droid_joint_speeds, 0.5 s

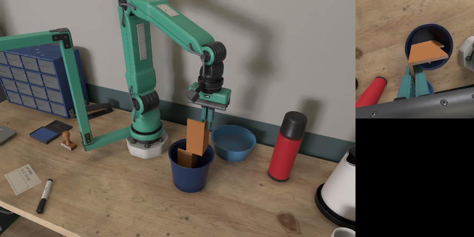R joints -12 -10 118 71 70, 295 64 261, 1 0 -100, -84 -54 -1, 5. Camera 792 -363 712, -70 45 -55, 53 85 1

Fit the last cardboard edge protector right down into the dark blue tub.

[0.01, -0.01, 0.01, 0.02, 0.03, 0.95]
